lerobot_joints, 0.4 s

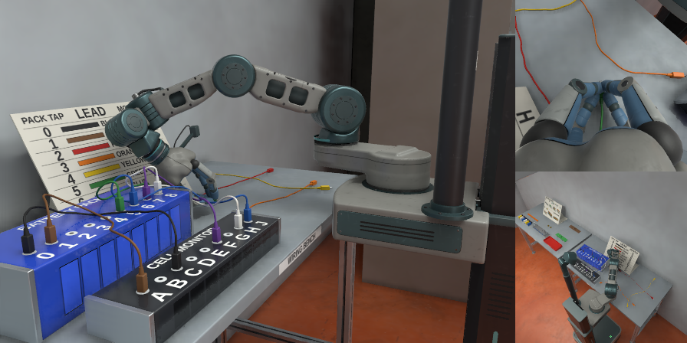R joints 15 -50 65 57 -49 109 -12, 483 133 47, -42 -59 -69, -30 81 -51, 4, tips 0 -6 157, 10 0 158, 0 17 155, -17 0 155. Torso joints 594. Base. Camera -119 1043 360, 45 -87 -23, -89 -46 -1
{"j1.pos": 14.6, "j2.pos": -49.5, "j3.pos": 64.6, "j4.pos": 57.3, "j5.pos": -49.3, "j6.pos": 108.8, "j7.pos": -11.8, "grip.pos": 2, "thumb_x.pos": 0.0, "thumb_y.pos": -5.7, "thumb_z.pos": 156.7, "index_x.pos": 10.3, "index_y.pos": 0.0, "index_z.pos": 157.6, "middle_x.pos": 0.0, "middle_y.pos": 17.1, "middle_z.pos": 155.4, "ring_x.pos": -16.9, "ring_y.pos": 0.0, "ring_z.pos": 155.4, "t1.pos": 593.7, "forward.pos": 0.0, "left.pos": 0.0, "turn_left.pos": 0.0}

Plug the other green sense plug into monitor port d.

{"j1.pos": 14.1, "j2.pos": -49.0, "j3.pos": 63.3, "j4.pos": 58.4, "j5.pos": -48.7, "j6.pos": 109.1, "j7.pos": -12.5, "grip.pos": 0, "thumb_x.pos": 0.0, "thumb_y.pos": 15.1, "thumb_z.pos": 142.3, "index_x.pos": -22.8, "index_y.pos": 0.0, "index_z.pos": 132.9, "middle_x.pos": 0.0, "middle_y.pos": -11.9, "middle_z.pos": 136.8, "ring_x.pos": 11.9, "ring_y.pos": 0.0, "ring_z.pos": 136.7, "t1.pos": 593.7, "forward.pos": 0.0, "left.pos": 0.0, "turn_left.pos": 0.0}
